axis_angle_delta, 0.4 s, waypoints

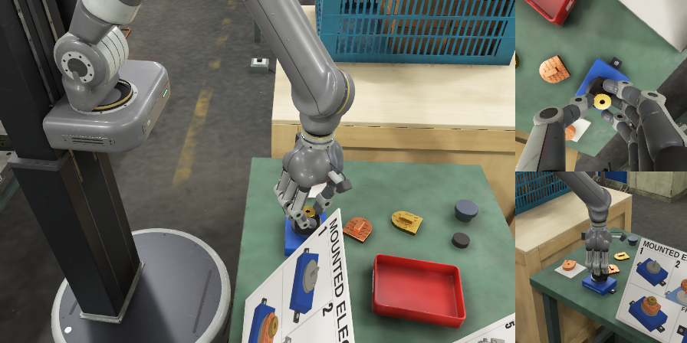R 537 -163 908, -2 -2 -100, -84 -55 3, 25, tips 0 -23 175, 30 11 175, 0 25 179, -30 11 175. Base. Camera 535 -819 1586, -12 74 -66, 99 14 -2

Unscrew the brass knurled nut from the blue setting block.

position: -0.3 -0.2 0.0; rotation: 0.00 0.00 1.00 52.7; gripper: 1.1; thumb: 0.0 0.8 -0.3; index: 0.0 0.6 0.2; middle: 0.0 -1.1 -0.3; ring: 0.0 0.5 0.2
base: 0.0 0.0 0.0
